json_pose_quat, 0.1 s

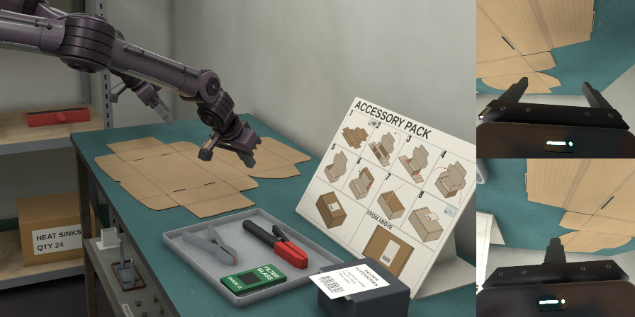R 715 -163 89, 50 36 -79, -58 81 0, 0. L 590 279 89, 61 -4 -79, 7 100 0, 110. Base. Camera 268 -1602 660, 26 90 -35, 96 -27 1
{"right": {"position": [0.715, -0.163, 0.089], "rotation": [0.310, -0.290, 0.900, 0.099], "gripper": 0.000}, "left": {"position": [0.590, 0.279, 0.089], "rotation": [0.324, 0.034, 0.945, -0.011], "gripper": 0.110}, "base": [0.000, 0.000, 0.000]}

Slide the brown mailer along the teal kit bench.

{"right": {"position": [0.715, -0.163, 0.083]}, "left": {"position": [0.591, 0.279, 0.083], "rotation": [0.324, 0.034, 0.946, -0.011], "gripper": 0.070}}
